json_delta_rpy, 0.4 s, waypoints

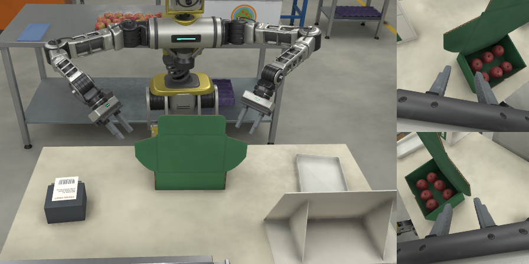R 517 -245 226, 38 61 -70, 85 -53 0, 42. L 506 171 218, 42 -47 -77, -67 -74 9, 46. Base. Camera 1730 -169 1062, -81 12 -57, 12 99 3

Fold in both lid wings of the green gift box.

{"right": {"position": {"x": 0.0, "y": 0.1, "z": -0.1}}, "left": {"position": {"x": 16.1, "y": 23.5, "z": 15.6}, "rotation": {"roll": -0.7, "pitch": -7.1, "yaw": -15.7}}}
